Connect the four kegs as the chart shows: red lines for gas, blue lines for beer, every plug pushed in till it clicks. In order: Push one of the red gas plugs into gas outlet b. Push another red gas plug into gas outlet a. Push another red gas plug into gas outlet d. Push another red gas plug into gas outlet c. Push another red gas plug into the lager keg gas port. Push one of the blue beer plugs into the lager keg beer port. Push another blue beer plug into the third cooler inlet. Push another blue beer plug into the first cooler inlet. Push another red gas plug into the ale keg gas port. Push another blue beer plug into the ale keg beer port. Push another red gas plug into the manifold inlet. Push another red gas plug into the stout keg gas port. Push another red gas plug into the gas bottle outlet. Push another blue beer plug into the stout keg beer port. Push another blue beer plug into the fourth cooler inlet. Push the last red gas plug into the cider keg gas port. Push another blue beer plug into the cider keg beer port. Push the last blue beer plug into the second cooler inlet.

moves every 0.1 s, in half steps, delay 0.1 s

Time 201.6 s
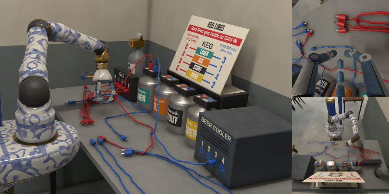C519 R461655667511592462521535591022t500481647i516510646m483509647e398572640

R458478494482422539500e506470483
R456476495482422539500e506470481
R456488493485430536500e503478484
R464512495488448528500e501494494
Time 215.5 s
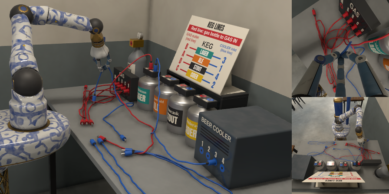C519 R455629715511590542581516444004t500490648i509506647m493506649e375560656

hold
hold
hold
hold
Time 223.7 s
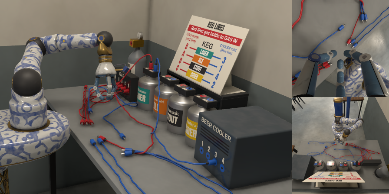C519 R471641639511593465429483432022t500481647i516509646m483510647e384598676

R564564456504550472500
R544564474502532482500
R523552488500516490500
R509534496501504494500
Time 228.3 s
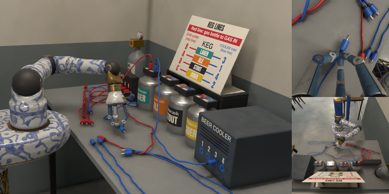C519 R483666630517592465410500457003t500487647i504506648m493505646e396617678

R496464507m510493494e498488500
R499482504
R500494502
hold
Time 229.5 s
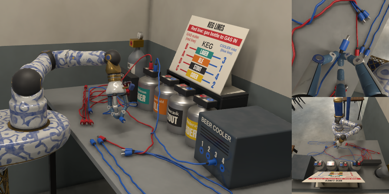C519 R482658632516592465409500457003t500487647i504506648m493505646e395613678

hold
R506498491
R510500480
R518500461
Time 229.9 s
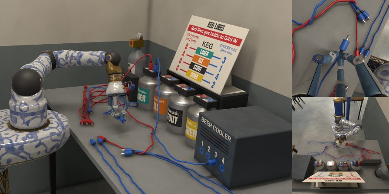C519 R483658632516592465409500457003t500487647i504506648m493505646e396613678

R527500446
R533500435e556494497
R535500429t500509496i492492494m506495496e565496493
R535500427t500506497i495494496m504497498e565492491
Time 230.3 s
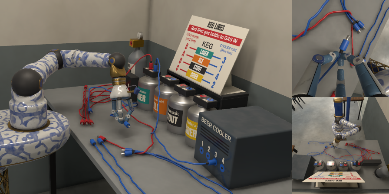C519 R488658621516592465409500457003t500487647i504506648m493505646e405611678

R535498426e568490487
R535500426t500507497i494493496m504496498e569488483
R537500426e569488479
R535500426e570490475
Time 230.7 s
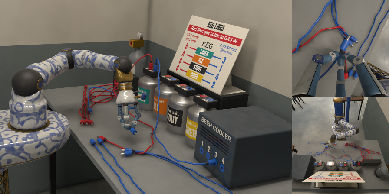C519 R496658604516592465409499458004t500487648i504506648m493505646e420609675

R535498427i494494496e569494473
R535500427t500508496i493493495m505496497e567496471
R535500429498500498500t500507497i494494496m504497498
R531500437t500508496i493493495m505496497
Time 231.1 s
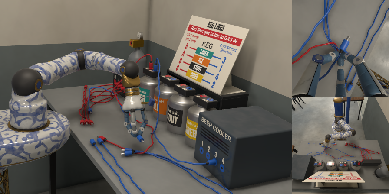C519 R504658589516592465409499458004t500486648i504506648m493505646e435607669

R525500448t500509496i492492494m506495496
R517500465t500508496i493493495m505496497
R511498478t500507497i494494496m504497498
R506498491
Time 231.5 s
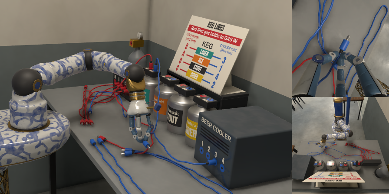C519 R508658579516592465409499458004t500486648i504505648m493505646e445605663

hold
hold
hold
hold
R503500495
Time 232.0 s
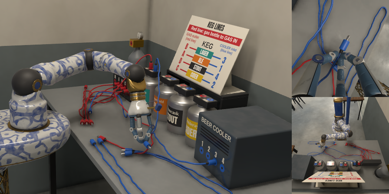C519 R509658578516592465409500458004t500486648i504505648m493505646e446605662

R507500485e514506491
R516500473
R522500462
R526500454
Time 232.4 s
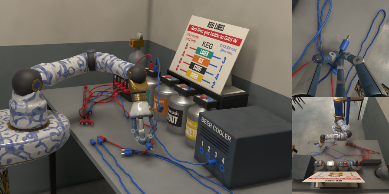C519 R511658575516592465409500458004t500486648i505505648m493505646e449605660

R528500451
R529498449e540502461
R529498447t500508496i494493495m505496497
R529500449t500508497i494494496m504497498
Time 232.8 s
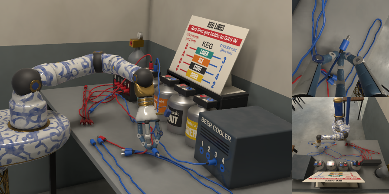C519 R516658565516592465409499458004t500486648i505505648m493505646e458604652

R529500449
R529498449e533498456
R528498451e531506457
R525500456
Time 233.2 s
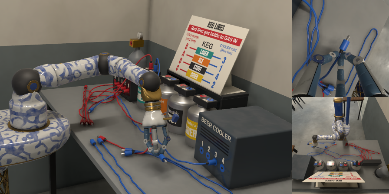C519 R523658554516592465409499458004t500487648i505506648m493506646e466604643

R520500463
R513500476
R509498486
R504498493
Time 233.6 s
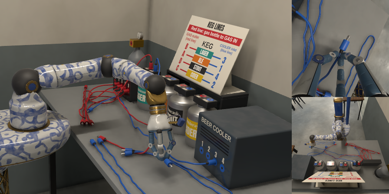C519 R527658547516592465409499458004t500487648i505506648m493506646e470604635

hold
R500500500
hold
hold
Re496474499
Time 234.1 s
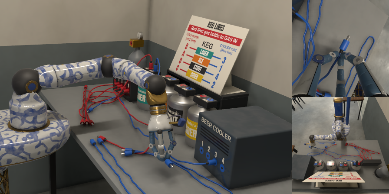C519 R527658546516592465409500458004t500487648i505506648m493506646e471604635

Re490422490
Ri493493495m505496497e484388476
Rt500508496e478384465
Rt500509496i492492495m506495497e477392454
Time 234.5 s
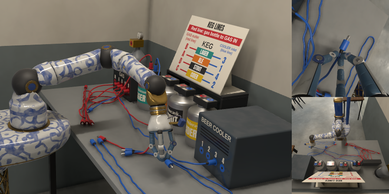C519 R527659546516592465409500458004t500487648i505506648m493506646e469590632

Rt500510496i491492494m507495496e476404446
Rt500511495i490491493m508494495e477418442
Rt500512494i489491492m509494494e480430439
R500496500i488490491m511493493e480440439
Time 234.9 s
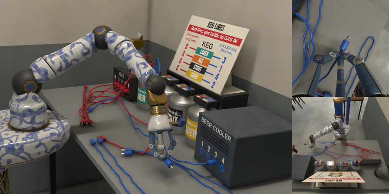C519 R527659546516592465409500457003t500487648i504505648m493505646e464570622

Rt500513494e480448437
R500498500t500510495i491492494m507495496e480456437
Rt500509496i493493495m506496497e482464439
R500498500t500508497i494494496m504496498e484470440
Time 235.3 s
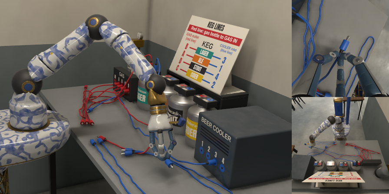C519 R527658546516592465409500458003t500487648i504505647m493505646e460559609

Re484474440
Re484478440
R500498498t500508496i494493496m505496497e488486451
R500498498500500498500
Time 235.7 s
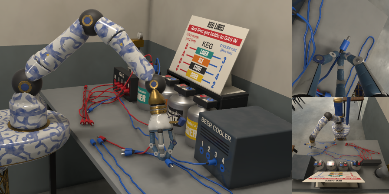C519 R527658546516592464409499458004t500487648i504505648m493505647e457554596

hold
hold
hold
R503498495
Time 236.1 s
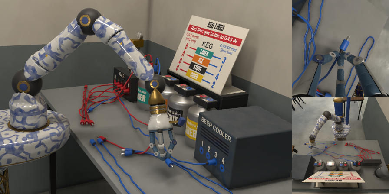C519 R528658546517592465409500458003t500486648i504505648m493505647e456553593

R507498487
R513498474
R520498461
R524496454
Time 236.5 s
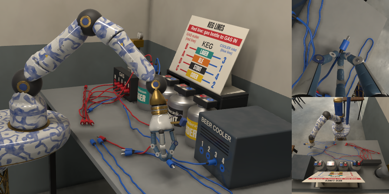C519 R529658543517592465409500458003t500486648i504505648m493505647e457554592

R526494450
R527494448
R527496448
R526496450
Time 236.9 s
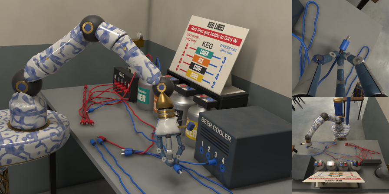C519 R534657533516592465409500458003t500486648i504505648m493505647e460558585

R526494450
R527494448
R526496450
R523496458
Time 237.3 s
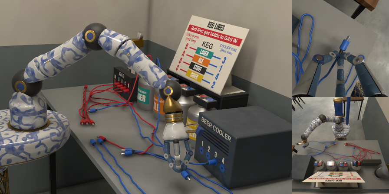C519 R540656522516592465409500458003t500486648i504505648m493505647e464564578

R519496465
R513496474
R509500486
R504498493
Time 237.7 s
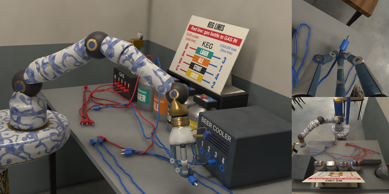C519 R544656515516592465409500458003t500486648i504505648m493505647e467570573

hold
hold
hold
R500500500
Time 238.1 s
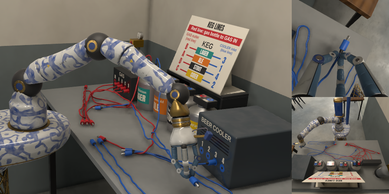C519 R545656514517592465409500458003t500486648i504505648m493505647e467570573

hold
hold
R500486502e495494495
R500472510500496502500
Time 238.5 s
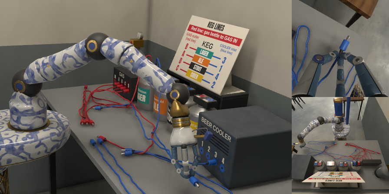C519 R545656514517592465409500458003t500486648i504505648m493505647e467570573

R499464536503482505500t500509496i493493495m506496497
R499466567505462507500m505496497
R496478589509438508500m506496497
R496492599511420508500t500510496i492493495m507495496
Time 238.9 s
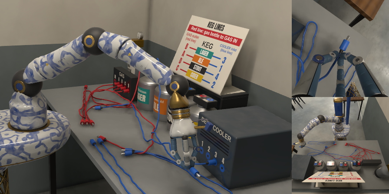C519 R545650521519593469416498446003t500486648i504505648m492505647e463565574

R497500597509410508500t500511495i491492494m508495495
R497502593507408504500t500512495i490491493m509494495
R496502591507408497500t500512494i489491492m510493494e465480462
R496504593506408493500t500513493i488490491m511493493e468486457
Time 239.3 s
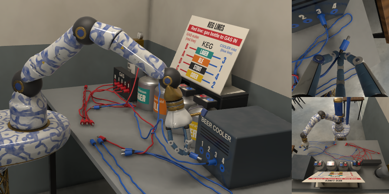C519 R544649542527596488463499407003t500487648i504505648m493505647e456557572

R499510598502412488500
R503522596503420486500
R508544571502444488500t500513494
R512560539503470495500
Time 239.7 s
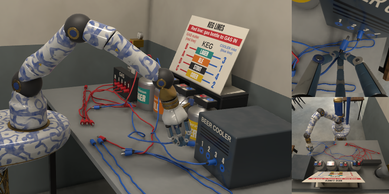C519 R544651563534593509524501403002t500487648i503505647m493505646e451555565

R511552518502488498500
R507534507
R502516502t500512495i490491493m510494495
Rt500509496i493493495m506496496
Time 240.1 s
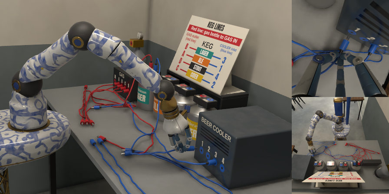C519 R546661568535593515537501407002t500487648i503505647m493505646e455560562

Rt500508496i494494496m505497497
hold
hold
hold
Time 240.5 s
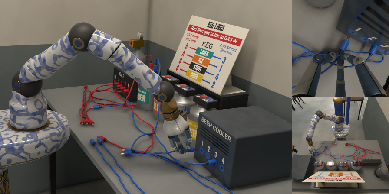C519 R547662568535592515537501407003t500487648i503505647m492505646e455561562

R503502496500498498500
R505506495501496494500
R507508493504494493500
R509508494504494491500
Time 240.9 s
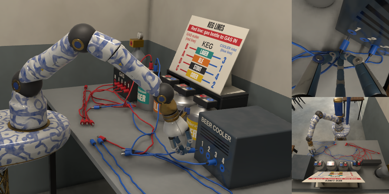C519 R547663568537591516539501408003t500487648i503505647m492505646e455561561

R509506496504496493500
R508504500
hold
hold
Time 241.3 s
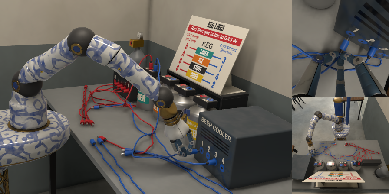C519 R549664567540590519541501409003t500487648i503505647m492505646e455564557

hold
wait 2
R502498502500498502500
R505498503
R509498504500498502500
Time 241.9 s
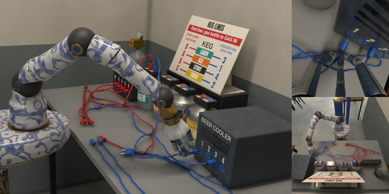C519 R549664567540590519541501409003t500487648i503505647m492505647e455564558

R511500506
R511500506
R509500504
hold
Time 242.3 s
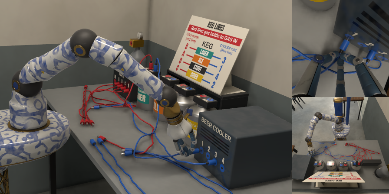C519 R551664568539590520542502409003t500487648i503505647m492505647e457565559

hold
hold
hold
R504500503500500498500
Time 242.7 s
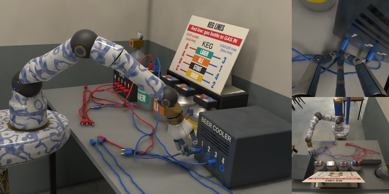C519 R552664569539590520542502409003t500487648i503505647m492505647e458566559

R507500504501500496500
R507500504501500494500i494493496m506496497
R507500506501500494500t500510496i493492495m508495496
R509500506503500495500i491492494
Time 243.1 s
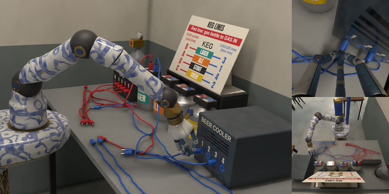C519 R553664569541589520542501409003t500487648i503505647m492505647e457566558

R509500504503500495500t500511495i490491493m510494495
R510498502t500512494i489490492m511493494
R511500506t500513494i488490492m512493493
R513500507
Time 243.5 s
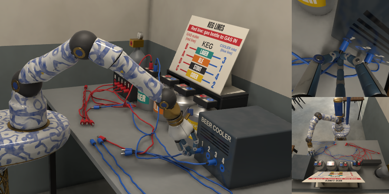C519 R554664569543588521542501409003t500487648i503505647m492505647e457566557

R513500507t500509496i493492495m507496496
R515500507
R517500507
R517500507
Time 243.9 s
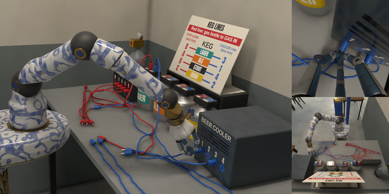C519 R555664570543588521542501409003t500487648i503505647m492505647e458567558

R515500507
R516498509
R518500510
R518500510i494492495m510496495
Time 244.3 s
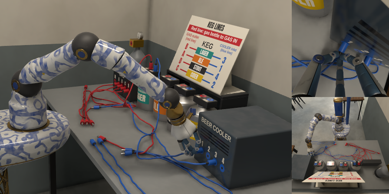C519 R556664570543588521543501410004t500487648i501505646m489504647e459568558

R516502509i496492496
hold
hold
hold
R505502503
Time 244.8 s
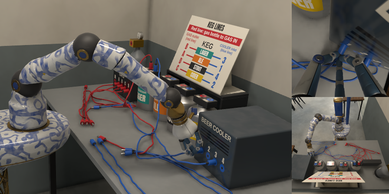C519 R557664571543588521543501410005t500488648i498506645m487504648e460569559

R500502502
R496502499
R494502499
R494502499
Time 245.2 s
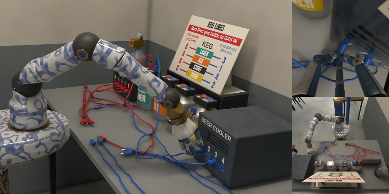C519 R557664571543588521543501410005t500488648i499506646m487504648e459568559

hold
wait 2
Rt500507496i497494496m510496495
Rt500501498i504498499m504500497
Rt500495499i512503500m498503499
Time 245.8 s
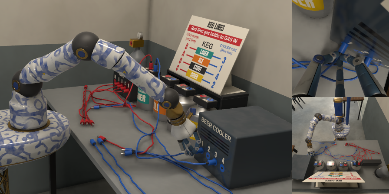C519 R556664571544587521542501409004t500488648i500506646m488505648e459567558

Rt500493500i514504501m495504499
Rt500493500i514504501m494504500
Rt500496500i513502502
Rt500499500i512501502m498501500
